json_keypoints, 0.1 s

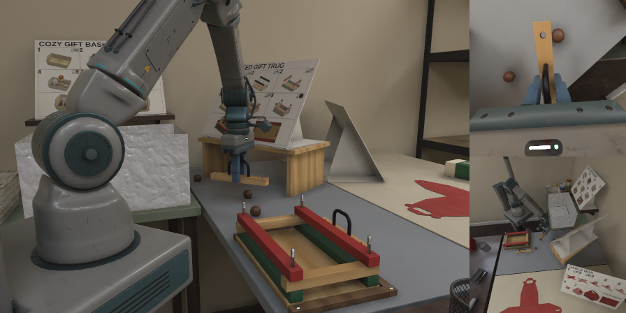R 551 -16 95, 0 0 -100, -100 -1 0, 21. Base. Camera -310 -479 350, 86 47 -20, 48 -88 -2
{"arm": {"points": [550.5, -15.4, 214.6, 571.3, -15.7, 94.7, 530.3, -16.1, 94.6]}, "base": [0.0, 0.0, 0.000]}

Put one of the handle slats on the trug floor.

{"arm": {"points": [518.8, -56.3, 225.7, 528.6, -54.1, 105.7, 509.2, -59.7, 105.7]}}
